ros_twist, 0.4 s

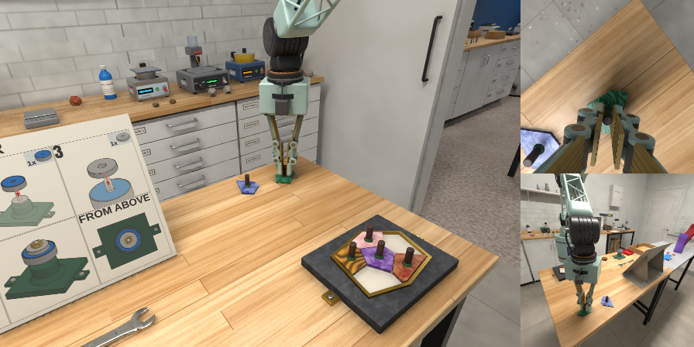R 998 -269 41, 0 0 -100, -73 -68 0, 11. Camera 390 223 446, 73 -49 -48, -57 -82 -3

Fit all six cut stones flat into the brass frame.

twist: {linear: {x: -0.030, y: 0.010, z: 0.118}, angular: {x: 0.01, y: 0.02, z: -0.09}}
gripper: {position: 0.000}
